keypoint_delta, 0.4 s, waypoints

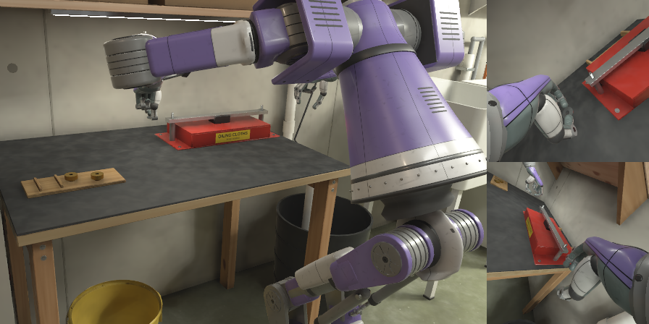R 246 322 1550, -25 97 2, -96 -25 11, 43, tips 15 18 124, 24 76 126, 7 75 125, -10 40 66. L -246 341 1262, -2 100 4, 44 5 -90, 9, tips 18 -30 107, 18 -63 108, 6 -45 65, -10 -42 57. Base. Camera 433, 2 34 94, 100 -7 0

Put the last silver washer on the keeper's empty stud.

R500500500505501499496498501t500500500i500500500r500500500 L527490571497499504515501492t500500500i500504498m500500500r500501501 B500500500
